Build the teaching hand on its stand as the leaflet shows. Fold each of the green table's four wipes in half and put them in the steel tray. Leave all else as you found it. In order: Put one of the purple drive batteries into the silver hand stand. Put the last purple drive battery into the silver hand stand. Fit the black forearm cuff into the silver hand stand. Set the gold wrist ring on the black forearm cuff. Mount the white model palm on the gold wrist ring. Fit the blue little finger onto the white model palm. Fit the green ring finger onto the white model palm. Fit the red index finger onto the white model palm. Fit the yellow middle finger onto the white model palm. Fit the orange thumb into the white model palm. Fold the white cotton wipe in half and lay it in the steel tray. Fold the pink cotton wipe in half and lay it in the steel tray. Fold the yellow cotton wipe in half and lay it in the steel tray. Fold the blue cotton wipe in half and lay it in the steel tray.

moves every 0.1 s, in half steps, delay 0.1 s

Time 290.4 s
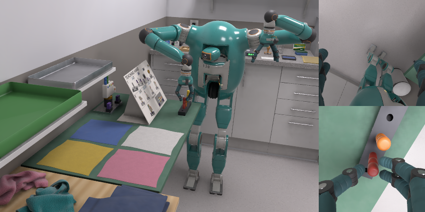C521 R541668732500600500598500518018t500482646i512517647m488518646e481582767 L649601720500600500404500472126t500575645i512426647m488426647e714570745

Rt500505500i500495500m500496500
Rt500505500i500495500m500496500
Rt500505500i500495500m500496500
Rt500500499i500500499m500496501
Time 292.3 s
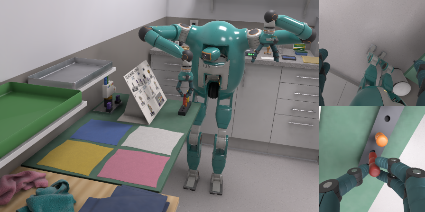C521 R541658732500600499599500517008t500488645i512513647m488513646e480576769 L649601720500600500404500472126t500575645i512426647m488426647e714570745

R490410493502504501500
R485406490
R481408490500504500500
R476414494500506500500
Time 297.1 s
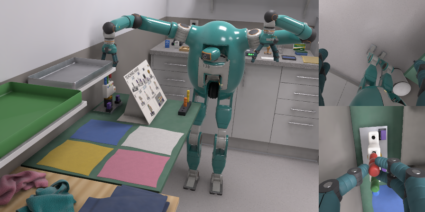C521 R428628746499600503597502474007t500488646i512513647m488512646e460566812 L649601720500600500404500472126t500575645i512426647m488426647e714570745

R500504500
R500504500t500506497m500497499
R500504500
R500504500
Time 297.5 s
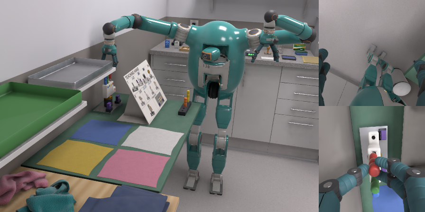C521 R428629746499600503597502474007t500488645i512513647m488512646e460567812 L649601720500600500404500472126t500575645i512426647m488426647e714570745

R500506500
R500506500
R500500500t500507498i500493498m500496499
Ri500493497
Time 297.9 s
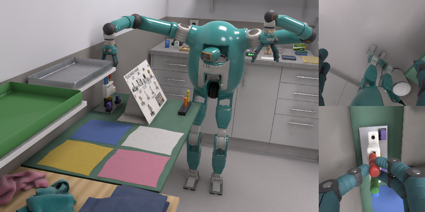C521 R428629746499600503597502474007t500488645i512513647m488512646e460567812 L650601720500600500404500472126t500575645i512426647m488426647e714570745

hold
Rt500507497m500495498
hold
hold
R498500499t500505498m500496499
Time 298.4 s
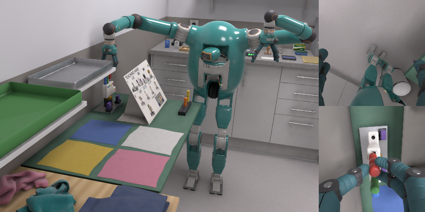C521 R428629746499600503597502474007t500489645i512513647m488512646e460567812 L649601720500600500404500472126t500575645i512426647m488426647e714570745

R498498499i500494498m500497499
R500498500
hold
hold
hold
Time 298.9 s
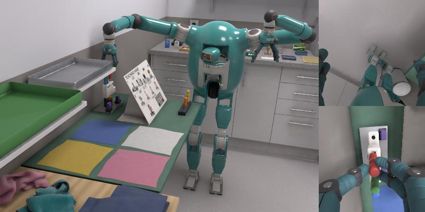C521 R428629746499600503597502474007t500488645i512513647m488512646e460567812 L649601720500600500404500472126t500575645i512426647m488426647e714570745

R500498500498500499500
R499498502498500496500
R499498502496500495500
R499500502496500495500
R499500502498500496500
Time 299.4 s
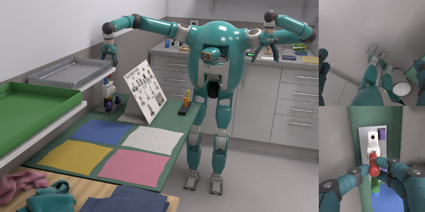C521 R427629746502600501597499474007t500488645i512513647m488512646e460567812 L649601720500600500404500472126t500575645i512426647m488426647e714570745

R500502500
R500504500
R500506500
hold
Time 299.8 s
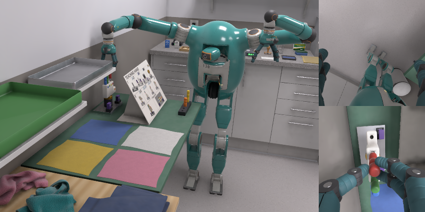C521 R427629746503600501597497474007t500488645i512513647m488512646e460567812 L649601720500600500404500472126t500575645i512426647m488426647e714570745

R500504500
R500504500
R500506500
hold
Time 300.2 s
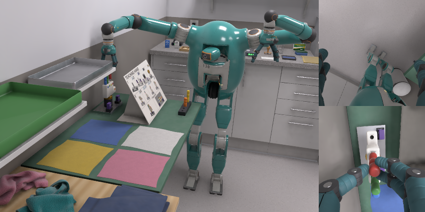C521 R427630746503600501596497474007t500488645i512513647m488512646e460567812 L649601720500600500404500472126t500575645i512426647m488426647e714570745

R500504500
R500506500
R500506500
R500506500
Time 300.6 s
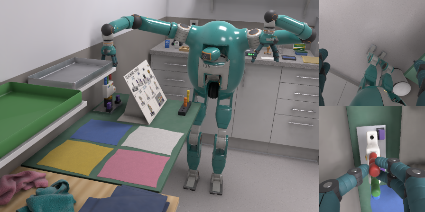C521 R427631746503600501597497474007t500488645i512513647m488512646e460568812 L649601720500600500404500472126t500575645i512426647m488426647e714570745

R500508500
R500508500
R500506500
R500506500
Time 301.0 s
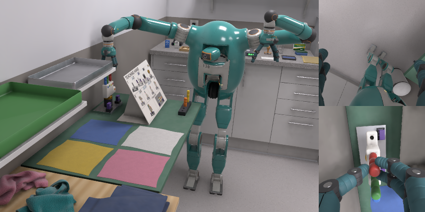C521 R427633746503600501596497474007t500488645i512513647m488512646e460568812 L649601720500600500404500472126t500575645i512426647m488426647e714570745

R500506500
R500506500
R500504500
R500506500
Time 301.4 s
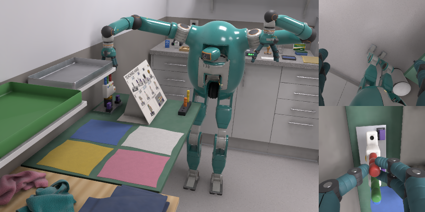C521 R427634746503600500596497474007t500488645i512513647m488512646e460568812 L650601720500600500404500472126t500575645i512426647m488426647e714570745

Rt500506497i500493497m500496498
R500500500t500508497i500492497m500495498
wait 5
Rt500505498i500495498m500497499
Rt500501500i500499500m500499500
Rt500499500i500501500m500501500
Rt500498500i500502500m500502500
Rt500496500i500503500m500504500
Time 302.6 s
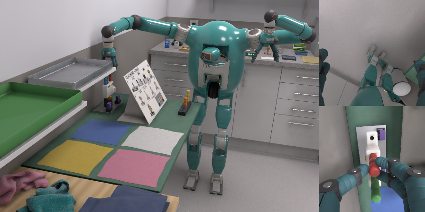C521 R427634746503600501596497474009t500487646i512514647m488513646e460568812 L649601720500600500404500472126t500575645i512426647m488426647e714570745

Rt500493500i500506500m500506500
Rt500491500i500508500m500510501
Rt500494500i500506500m500506501
Ri500503500m500502501
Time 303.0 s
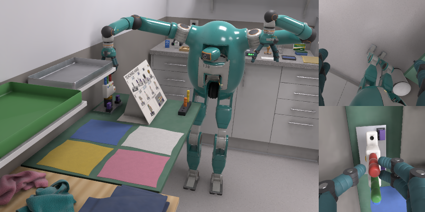C521 R427634746503600501596497474024t500479646i512520647m488521646e460568812 L649601720500600500404500472126t500575645i512426647m488426647e714570745

hold
hold
hold
R501484498
R501466498501500503500
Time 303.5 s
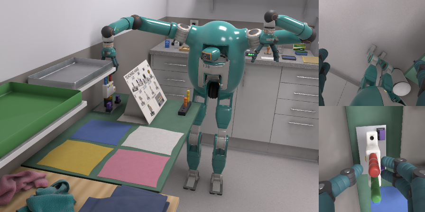C521 R427633746503600501597497474027t500478646i512522647m488521647e460568812 L649601720500600500404500472126t500575645i512426647m488426647e714570745

R503450499499498504500m500501500
R510442499499498504500
R535434497498496503500
R564434494499494502500
